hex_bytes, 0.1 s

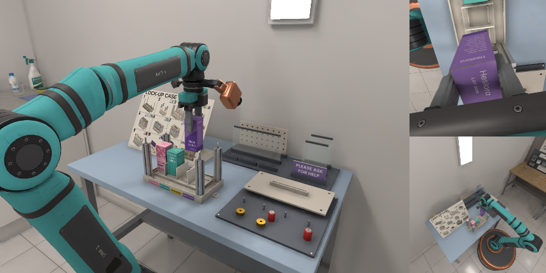R -40 311 875, -2 100 1, 48 0 88, 43. Base. Camera 1377, 0 37 93, 100 1 0

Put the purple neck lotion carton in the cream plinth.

7DF80587E8027FE829B3F800800800
